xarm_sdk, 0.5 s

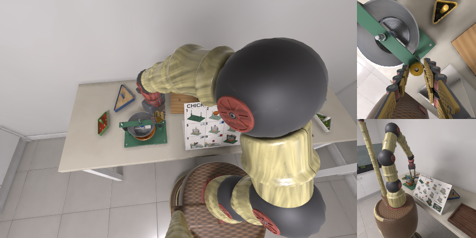R 405 275 184, 1 0 -100, 77 -64 0, 32. Camera 40 192 873, 46 -3 -89, -5 -100 0
arm.set_servo_cartesian([404.6, 274.9, 184.5, 179.8, -0.3, 50.2])
arm.set_gripper_position(205)

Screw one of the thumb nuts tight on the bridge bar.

arm.set_servo_cartesian([404.1, 274.0, 184.3, 179.8, -0.1, 63.6])
arm.set_gripper_position(250)
